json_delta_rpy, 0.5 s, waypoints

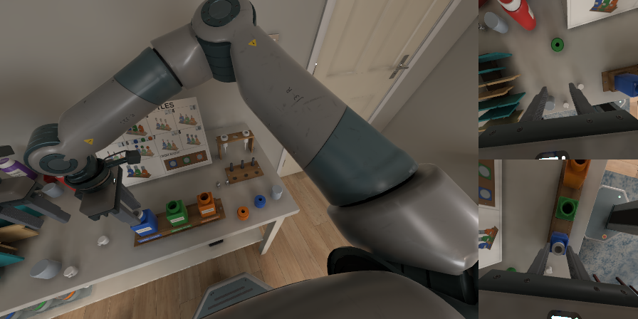R 436 198 932, 0 -1 -100, -100 -7 0, 42. L 491 423 928, 0 0 -100, -8 -100 0, 56. Base. Camera 153 -22 1382, 64 -22 -74, -32 -95 1

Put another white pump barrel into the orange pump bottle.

{"right": {"position": {"x": -3.0, "y": -16.3, "z": 35.9}}, "left": {"position": {"x": 3.5, "y": -10.7, "z": 1.6}}, "base": {"forward": 0.1, "left": 0.0, "turn_left": 0.0}}
